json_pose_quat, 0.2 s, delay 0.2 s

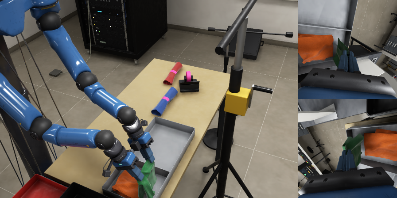R 752 -147 165, 53 12 -84, -85 1 -53, 3. L 748 -44 165, 47 -7 -88, 88 -1 47, 7. Base. Camera 1206 -812 1165, -40 69 -60, 89 46 -6
{"right": {"position": [0.752, -0.147, 0.165], "rotation": [0.237, -0.685, 0.671, -0.154], "gripper": 0.003}, "left": {"position": [0.748, -0.044, 0.165], "rotation": [0.194, 0.697, 0.675, 0.146], "gripper": 0.007}, "base": [0.000, 0.000, 0.000]}

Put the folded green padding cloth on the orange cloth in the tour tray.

{"right": {"position": [0.758, -0.148, 0.151], "rotation": [0.238, -0.685, 0.671, -0.156], "gripper": 0.000}, "left": {"position": [0.753, -0.044, 0.150], "rotation": [0.195, 0.697, 0.675, 0.146], "gripper": 0.005}}
